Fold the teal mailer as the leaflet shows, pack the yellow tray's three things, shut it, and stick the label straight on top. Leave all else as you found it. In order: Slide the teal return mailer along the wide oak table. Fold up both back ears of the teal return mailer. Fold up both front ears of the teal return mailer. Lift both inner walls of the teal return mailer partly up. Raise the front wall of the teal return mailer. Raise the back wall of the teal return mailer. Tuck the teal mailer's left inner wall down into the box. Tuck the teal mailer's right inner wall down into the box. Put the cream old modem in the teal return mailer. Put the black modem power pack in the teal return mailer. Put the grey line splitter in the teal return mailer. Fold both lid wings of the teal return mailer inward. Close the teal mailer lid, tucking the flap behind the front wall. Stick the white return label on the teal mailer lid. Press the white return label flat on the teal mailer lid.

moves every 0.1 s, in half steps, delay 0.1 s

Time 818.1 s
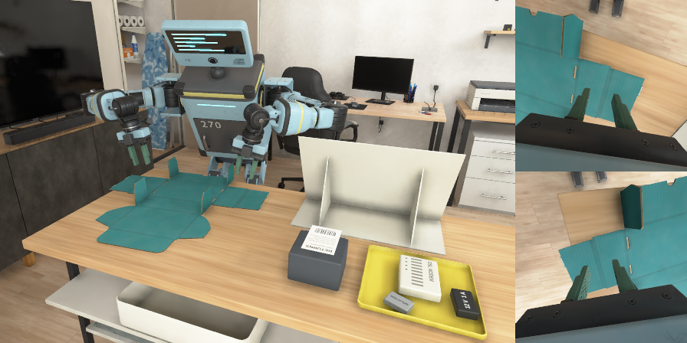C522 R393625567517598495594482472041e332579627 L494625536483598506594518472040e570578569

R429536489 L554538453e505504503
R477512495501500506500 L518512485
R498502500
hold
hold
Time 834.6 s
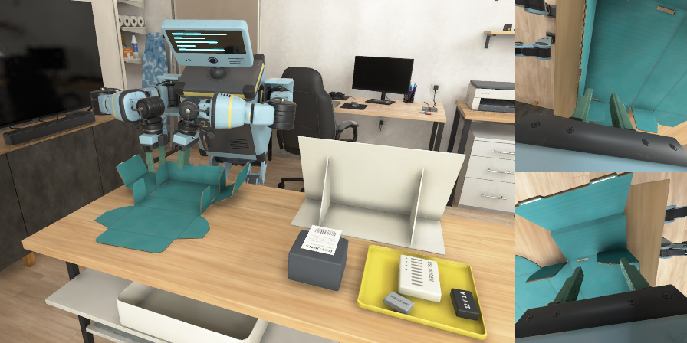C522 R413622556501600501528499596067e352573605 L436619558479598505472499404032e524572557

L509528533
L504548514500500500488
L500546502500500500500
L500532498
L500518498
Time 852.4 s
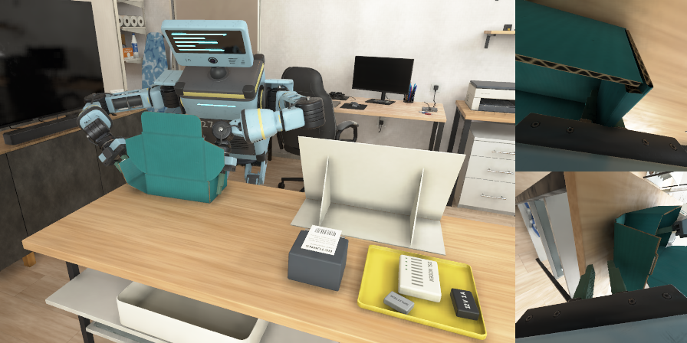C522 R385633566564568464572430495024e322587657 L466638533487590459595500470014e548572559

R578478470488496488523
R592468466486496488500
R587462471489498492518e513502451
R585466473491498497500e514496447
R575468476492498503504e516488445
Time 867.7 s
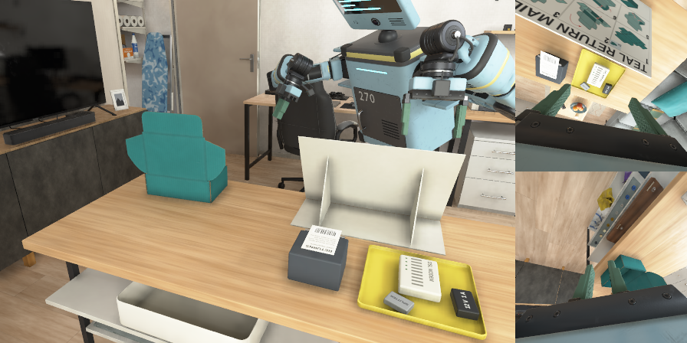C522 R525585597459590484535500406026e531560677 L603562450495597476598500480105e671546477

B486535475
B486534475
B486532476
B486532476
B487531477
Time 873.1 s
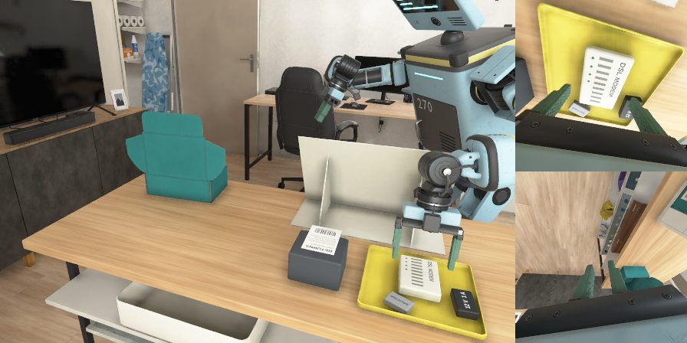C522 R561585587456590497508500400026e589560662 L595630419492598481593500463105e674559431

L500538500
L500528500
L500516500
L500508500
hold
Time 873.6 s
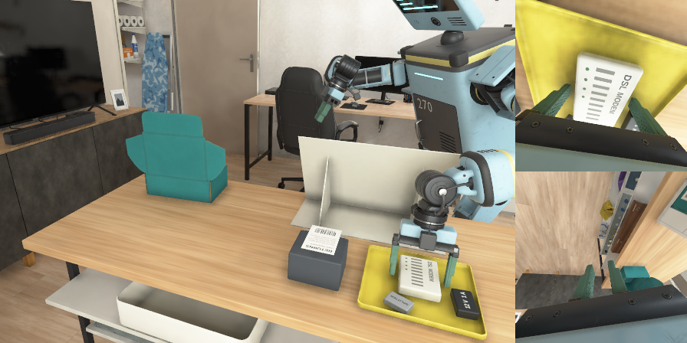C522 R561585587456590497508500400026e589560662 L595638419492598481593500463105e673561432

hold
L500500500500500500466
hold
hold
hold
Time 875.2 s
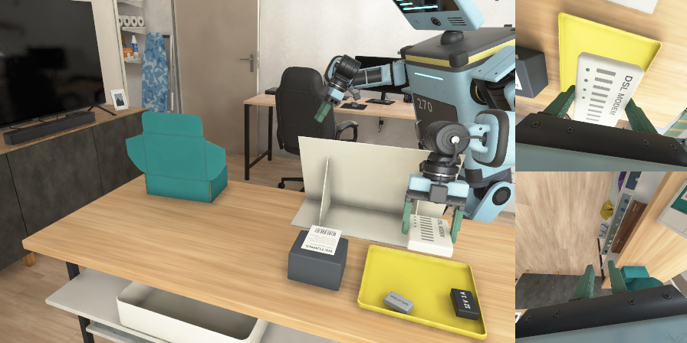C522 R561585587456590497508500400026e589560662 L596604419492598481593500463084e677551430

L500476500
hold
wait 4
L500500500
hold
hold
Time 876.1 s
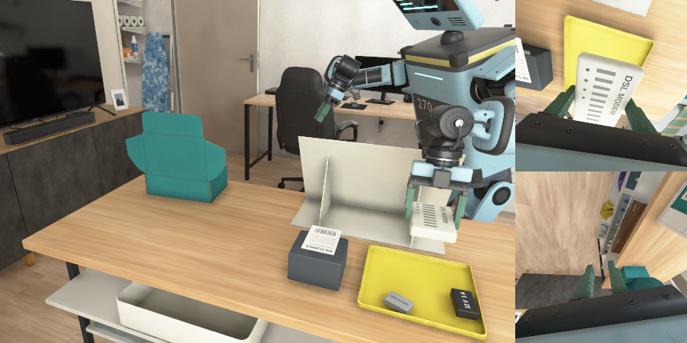C522 R561585587456590497508500400026e589560662 L596602419493598481593500463084e677551430

B502499500
B508496498
B517492496
B526487493
B534483491
B541479489
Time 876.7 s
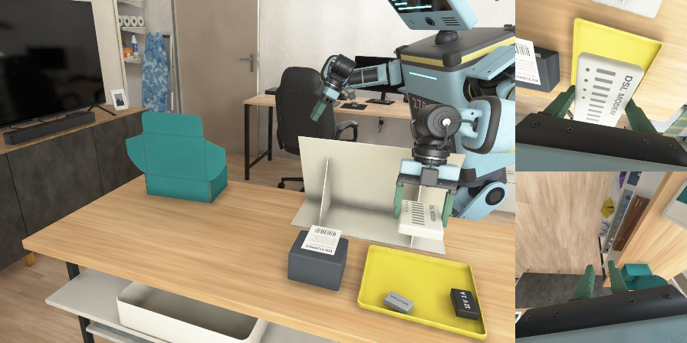C522 R555585590456590497506500400026e583560665 L588602422492598481593500462084e668551432

B548476488
B553474486
B557472485
B560470484
B562469484
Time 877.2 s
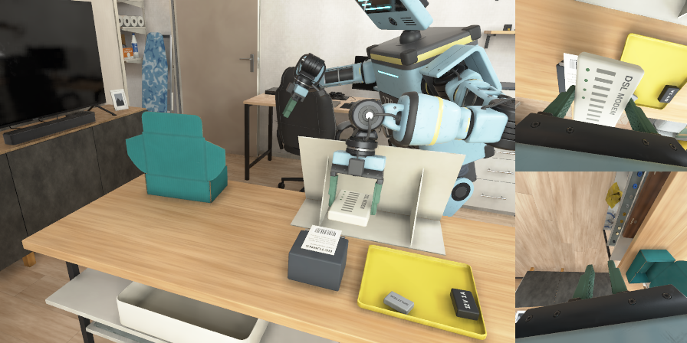C522 R527585606456590499502500400026e560560680 L552602437491598481591500458084e634551443

B563469484
B561469484
B559470485
B555472486
B551475487
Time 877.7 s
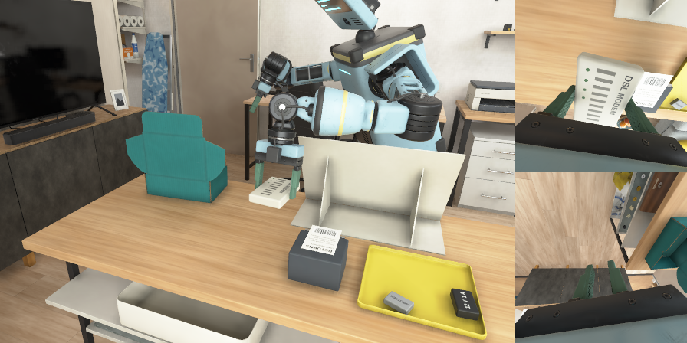C522 R491585631456590502495500400026e527560703 L505602460490598482588500452084e584551462

B545478488
B539481490
B531485492
B523489494
B514493496
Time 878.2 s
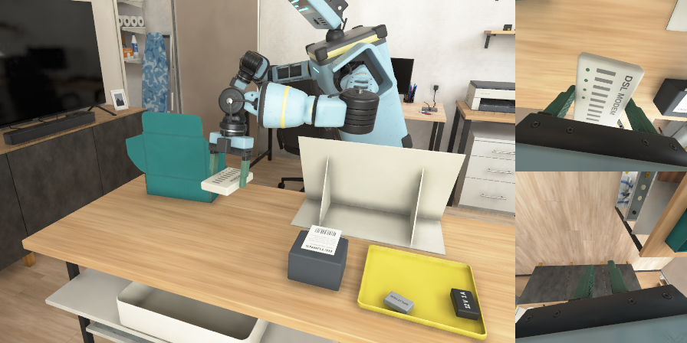C522 R472586645456590504492500400026e513560715 L480602474490598482586500449084e562551472

B506497498
hold
hold
hold
hold
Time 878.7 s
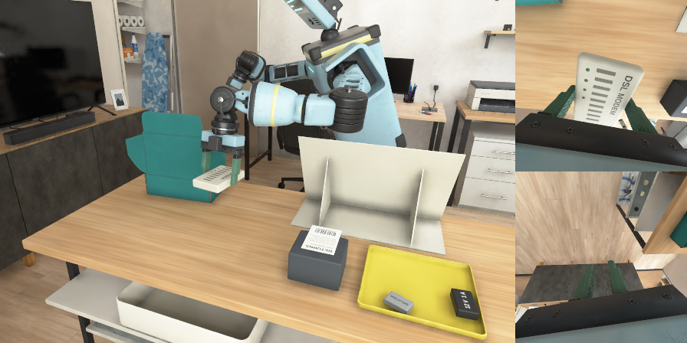C522 R469585648456590504491500400026e510560717 L476602477489598482586500448084e557551474

hold
hold
hold
L517470545500498500500
L535442590500496500500
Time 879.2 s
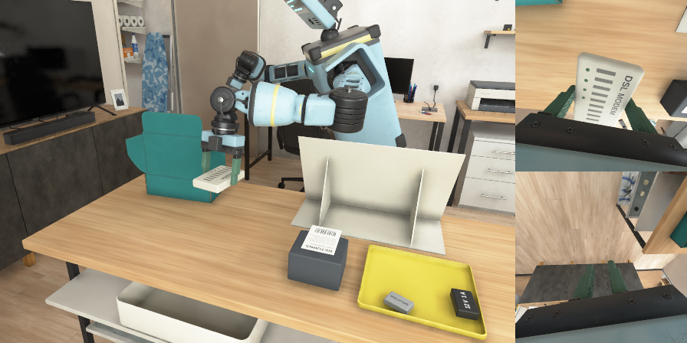C522 R469585648456590504491500400026e510560717 L476601477490598482586500449084e558550474

L544426609498496500500
L546426611500496498500
L544430609500496498500
L540434608500494500500
L528446610500494500500e435502522
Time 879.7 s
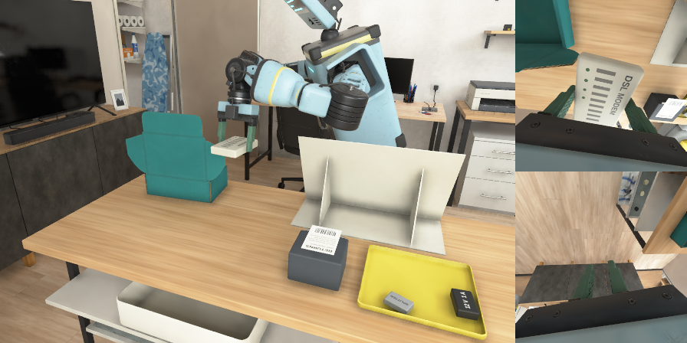C522 R469585648456590504491500400026e510560717 L486585503490598482587500451084e555550474

L510464613500492498500e418492529
L479492615500488498500e401488544
L455520616500484500500e395484558
L438536607500486500500e402476563
L429544592500488500500e412468565
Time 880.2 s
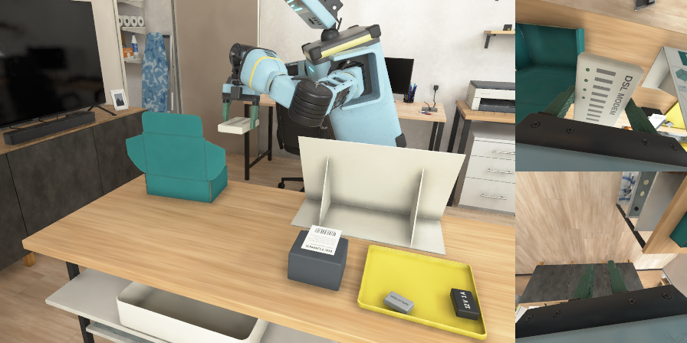C522 R469585648456590504491500400026e510560717 L485579533492598481592500460084e533548484

L413550559500490502500e433470556
L396560528500494502500e445492553
L385568512502496502500e449514555
L383570509502496502500e448526561
L383570511e446528573
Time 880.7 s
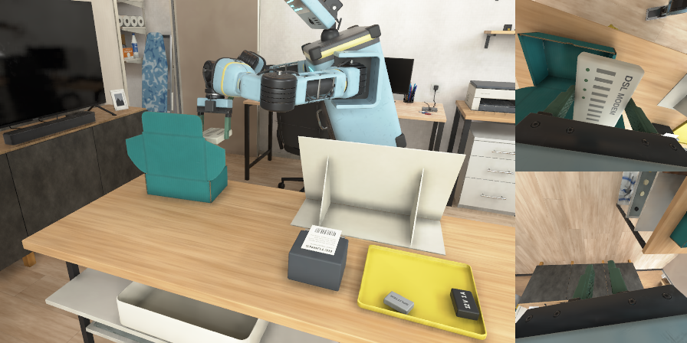C522 R469585648456590504491500400026e510560717 L458596548494598480595499469084e512546504

L387568516500498502500e447528583
L397560516500496502500
L411554513
L427544510502498502500
L460526506
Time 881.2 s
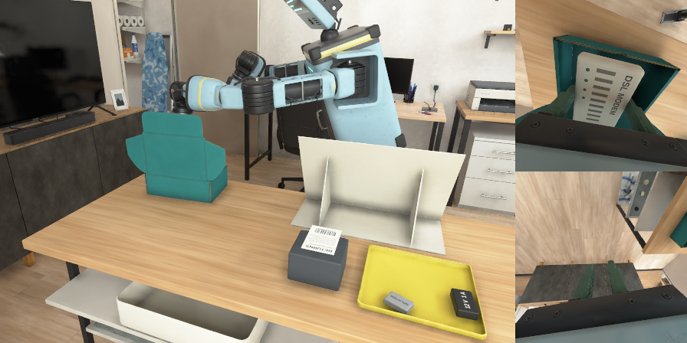C522 R469585648456590504491500400026e510560717 L431612552495598480596499471084e500553527

L488508501
hold
hold
hold
L513504485
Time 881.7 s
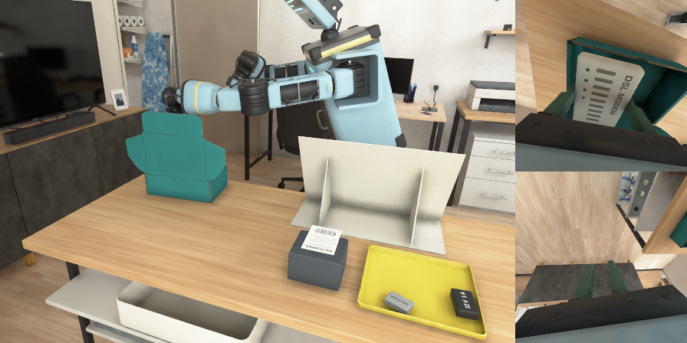C522 R469585648456590504491500400026e510560717 L428614552494598480596500472084e500553528

L524510473
L519522477
L506534492
L500550502
L500558502
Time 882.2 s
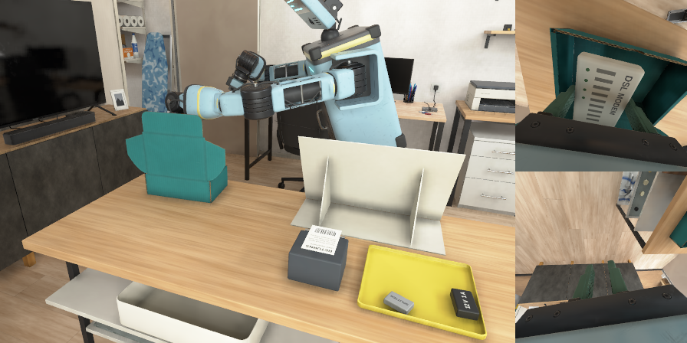C522 R469585648456590504491500400026e510560717 L431620548494598481596500472084e502557524

L500560500
L500560498
L500552502
L500540502
L500526500
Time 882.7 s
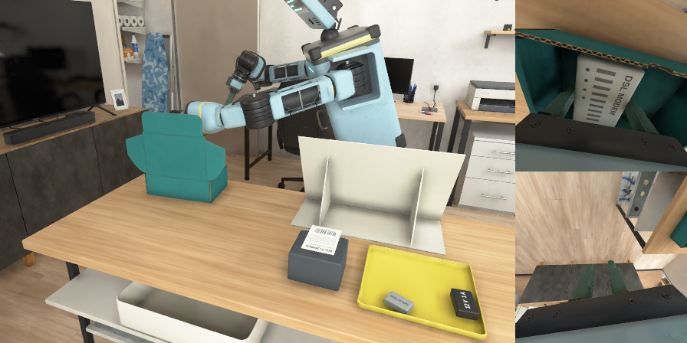C522 R469585648456590504491500400026e510560717 L431636549494598480596500471084e502565528

L500518500
L500508500
L500504500500500500510
L500500500500500500508
L500500500
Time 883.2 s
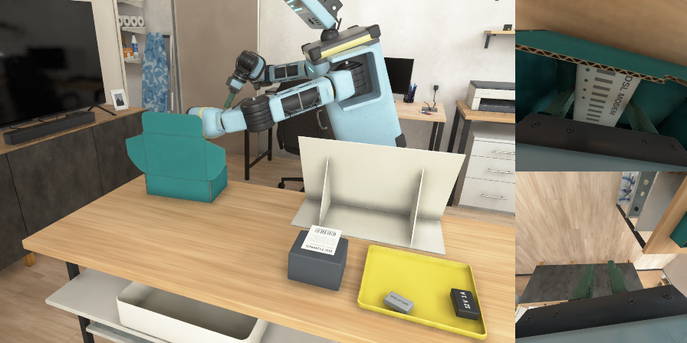C522 R469585648456590504491500400026e510560717 L431639549494598480596500472091e502566529

hold
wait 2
L500478500
L500452500
L500426500e497460480
L502416500e497456480
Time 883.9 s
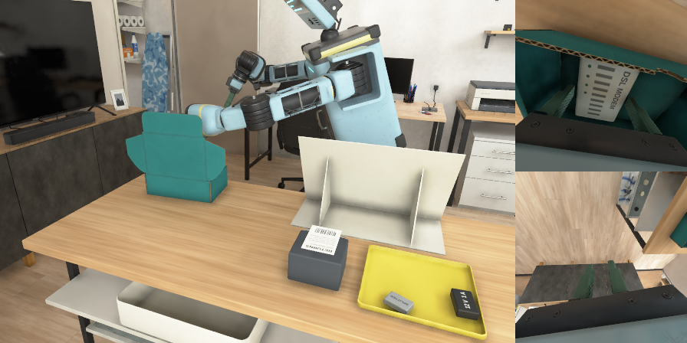C522 R469585648456590504491500400026e510560717 L431634549494598480596500471092e502564527

L500416498e497458482
L506426500500502498500
L532426496500514498500
L562418494500524498500
L583412491500530498500
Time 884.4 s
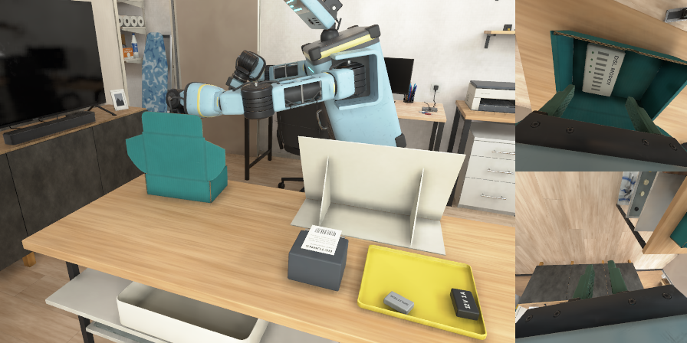C522 R469585648456590504491500400026e510560717 L434613549494598481595500468092e503554520

L591404491500534498500e546456423
L595402489500536496500
L595406485502538494500
L586430461502542494500
L574460426502548494500
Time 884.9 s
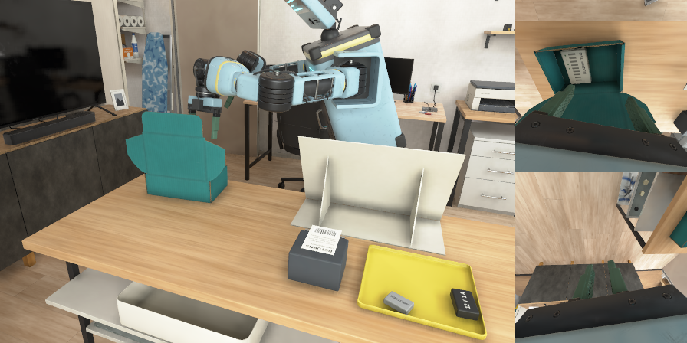C522 R469585648456590504491500400026e510560717 L457588546490598484580499440092e516543499

L566484396502552494500
L561498381502554494500
L561504377502556494500
L559506377502556496500
L559510379502552496500
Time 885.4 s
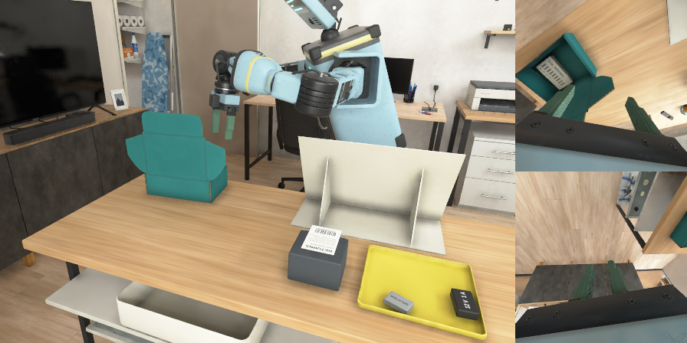C522 R469585648456590504491500400026e510560717 L475583519488599491543497410092e542542479

L559518381502548496500
L557530381502542496500
L557542383500534498500
L557548385500530498500e585496493
L557548387500530498497e570500498
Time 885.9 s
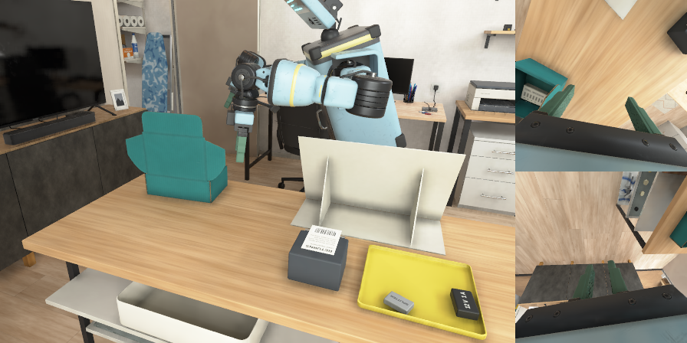C522 R469585648456590504491500400026e510560717 L492591484488599498501498400092e576541471

L557548385502530498500e558500501
L557546385502530498500e546498503
L557548385500530498500e530500502
L557548385500530498500
L557548385500530500500
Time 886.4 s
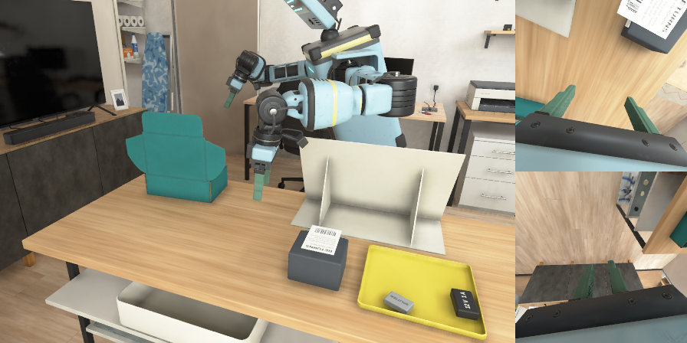C522 R469585648456590504491500400026e510560717 L506602456491600502476500403089e586541471

L557550385500530500500
L541534414498522500500
L518514463
L502502494
hold
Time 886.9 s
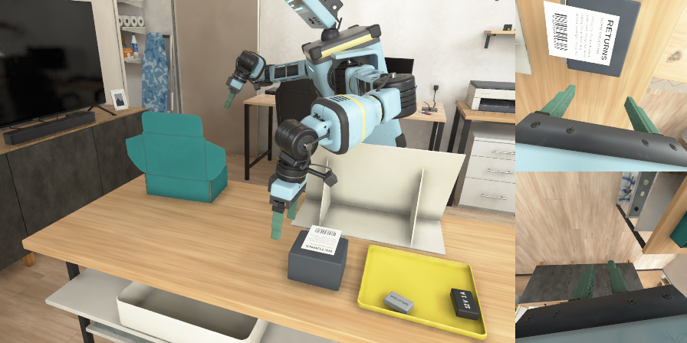C522 R469585648456590504491500400026e510560717 L518612432492600504457500410089e585541471

hold
hold
B499501500
B493503503
B483508507
B471514512
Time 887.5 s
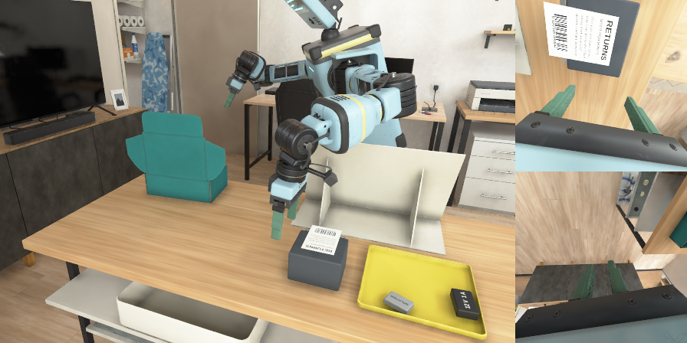C522 R469586647456590504491500400026e511560716 L519612431492600503457500410089e587541470

B460519516
B451522520
B446525522
B443526523
B441527524
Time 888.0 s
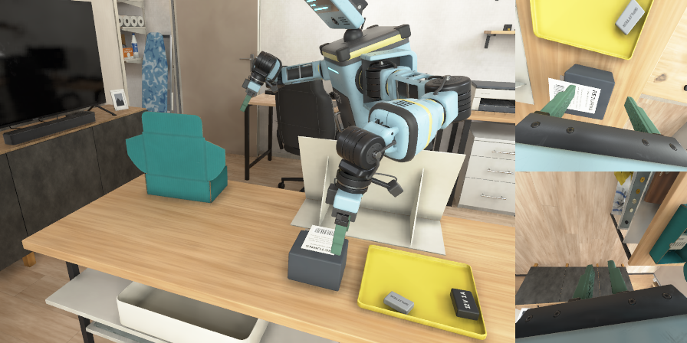C522 R493585626456590501498500400026e531560696 L557612415492600503464500407089e626541457

B443526524
B447524522
B454521519
B462517515
B473512511
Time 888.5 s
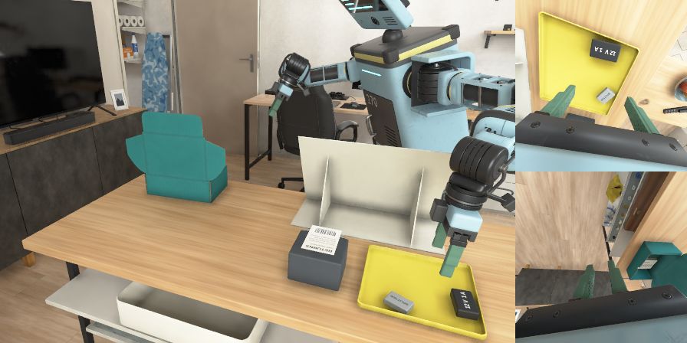C522 R519585606456590498506500400026e549560681 L599612400491600502471500404089e659541449

B485507507
hold
hold
hold
hold
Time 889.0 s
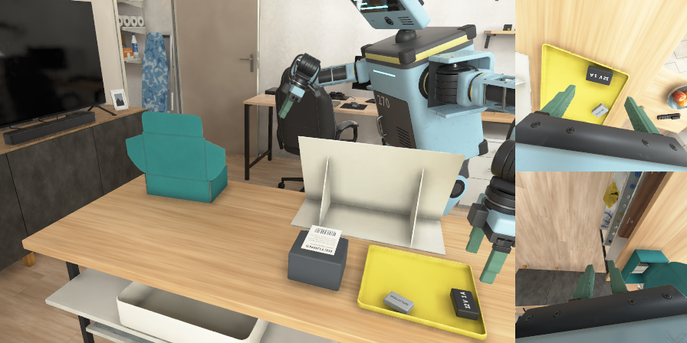C522 R526585601456590497508500400026e554560676 L610612397492600502473500404089e670541446

hold
hold
hold
hold
hold
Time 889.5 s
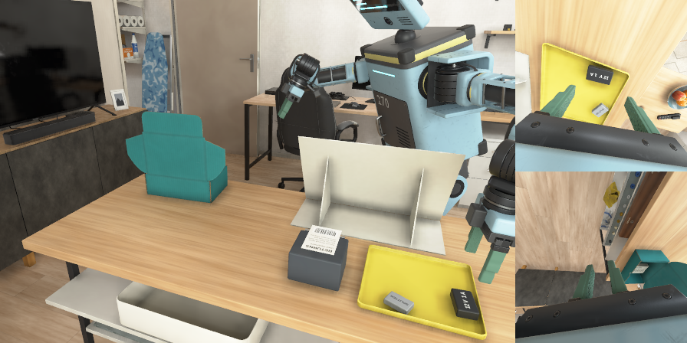C522 R526585601456590496508500400026e555560676 L611612397492600502473500404089e671541446

L501534502500502500500
L501570504
L499584506500504500500
L499582506
L499570504
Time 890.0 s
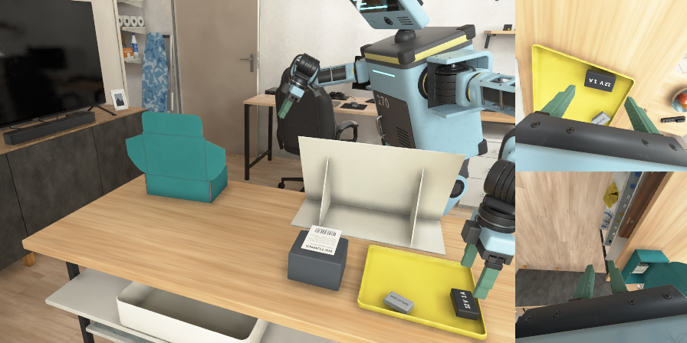C522 R526585601456590496508500400026e555560676 L611624397492600502471500404089e668542446

L500558502
L500542500
L500528500
L498514500
L500508500
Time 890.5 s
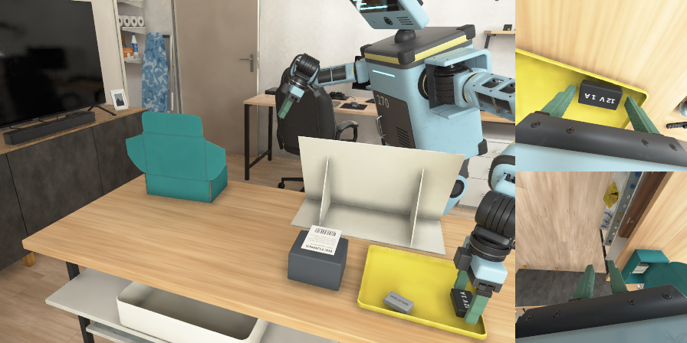C522 R526585601456590496508500400026e555560676 L611638398492600502471500404089e661545445

hold
hold
L500498500500500500466
hold
L500500500
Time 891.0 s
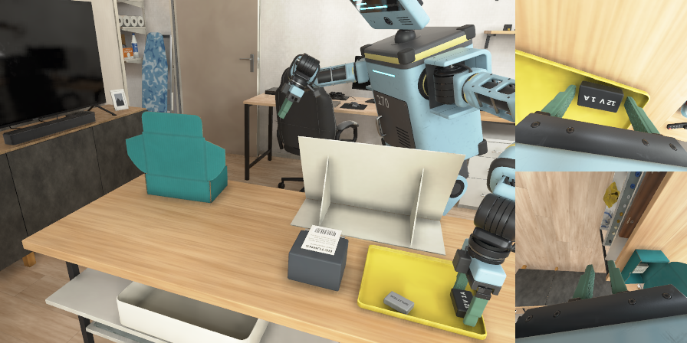C522 R526585601456590496508500400026e555560676 L611639398492600502471500404081e661545445

hold
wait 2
L500488500
L500474500
L500448500
L495428505
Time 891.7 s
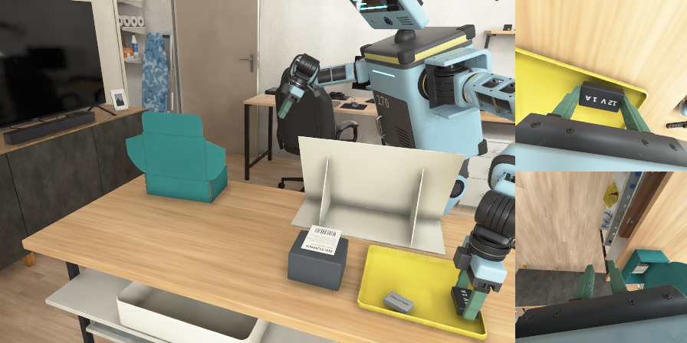C522 R526585601456590497508500400026e555560676 L611635398492600502471500404069e664543445

L462422532
L422426560
L403430574
L402432576
L402434576
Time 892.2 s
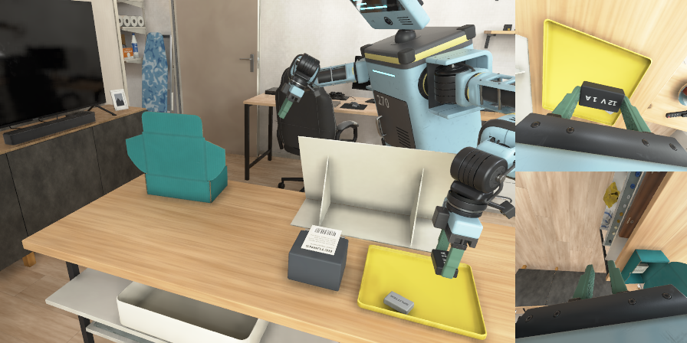C522 R526585601456590497508500400026e555560676 L595615410492600502471499404069e664542445

L402438578
L401446582
L400452586
L398456587500502498500
L398456587e409496503
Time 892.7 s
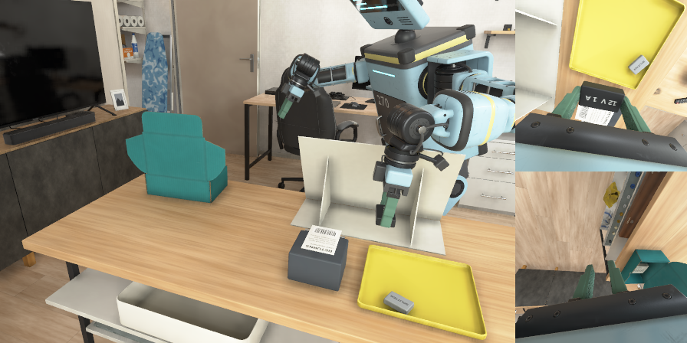C522 R526585601456590497508500400026e555560676 L571601430491600502471500404069e651543444

L398458585
L398456585
L400458588
L400456588
L400458586
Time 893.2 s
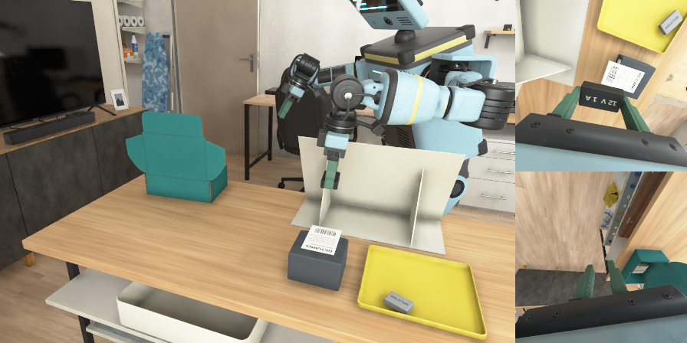C522 R526585601456590497508500400026e554560676 L543590454492600503470500404069e624542448

L398456587e395476554
L398456585e394472566
L398456587e398472577
L402462588
L408470587
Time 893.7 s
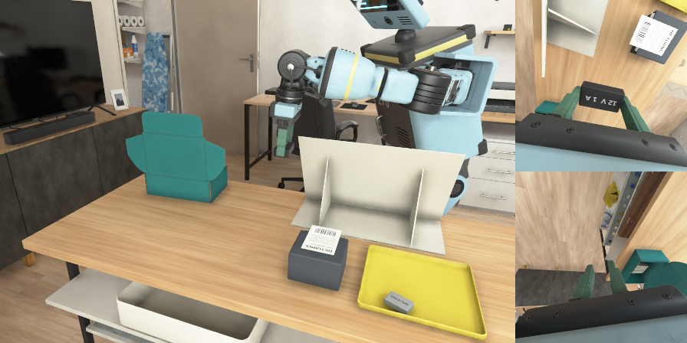C522 R526585601456590497508500400026e555560676 L516578477492600503471501404069e596536464

L430502590
L457544595
L480578596
L490592598e479538528
L493598601
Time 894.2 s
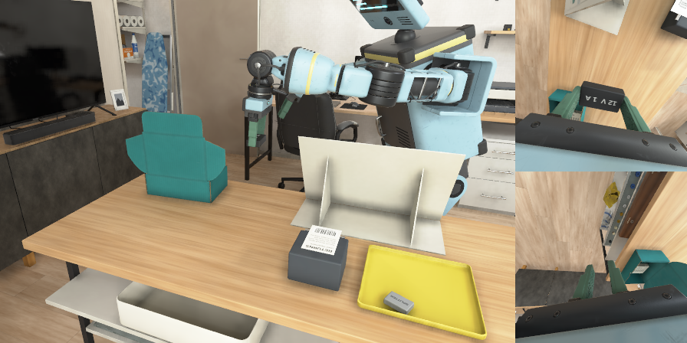C522 R526585601456590497508500400026e555560676 L500586505492600503471500404069e578540485

L495596601500498500500
L495598601
L495590593
L497556557
L499520520
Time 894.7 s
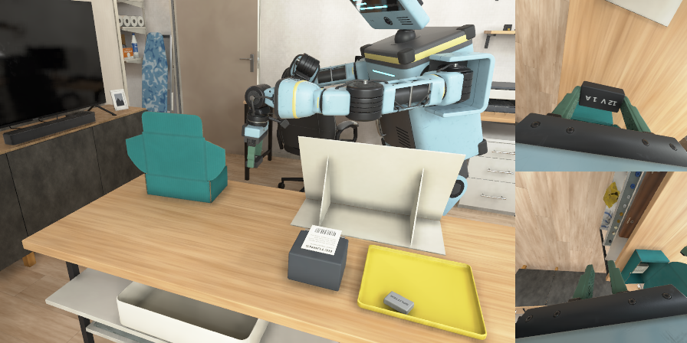C522 R526585601456590497508500400026e555560676 L499611531492600503471500404069e573551497

hold
L500498498
B501499500
B507496500
B519489500
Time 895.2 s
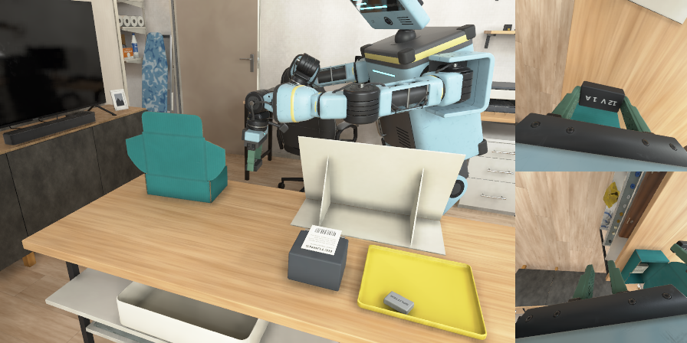C522 R526585601456590497508500400026e554560677 L499612531492600503471500404069e572551497

B532481500
B542475501
B549471501
B550470501
B546473501
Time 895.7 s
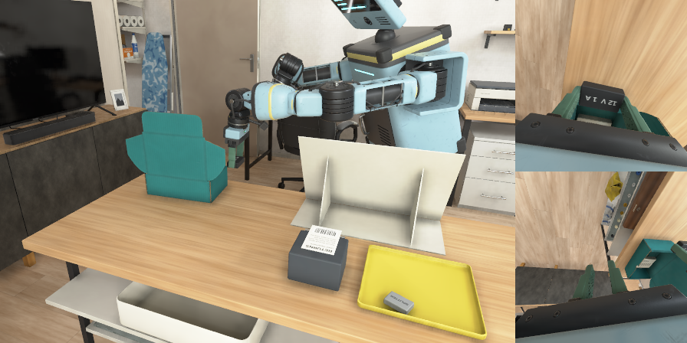C522 R504585610456590496508500400026e530560686 L477612540492600503471500404069e548551507

B538477500
B528484500
B514492500
hold
hold
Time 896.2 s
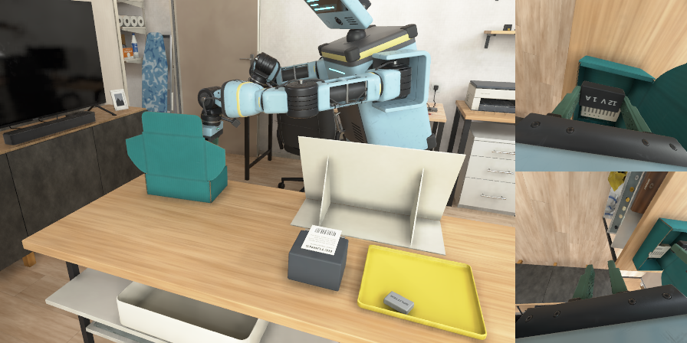C522 R487586617457590496508500400026e516560692 L460612547492600502471500404069e535551513

hold
hold
hold
hold
hold
